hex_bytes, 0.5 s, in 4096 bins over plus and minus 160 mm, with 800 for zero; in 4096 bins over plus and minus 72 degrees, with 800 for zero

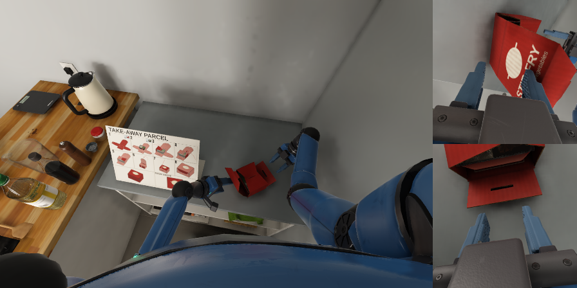R 297 840 400, -44 87 -21, -43 0 90, 50. L 38 780 278, 70 64 33, 58 -77 27, 55. Base. Camera 1753, 0 85 53, 100 0 0

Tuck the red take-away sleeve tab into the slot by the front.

7117F499B80B8CE80082380183A86280580180057A800800800
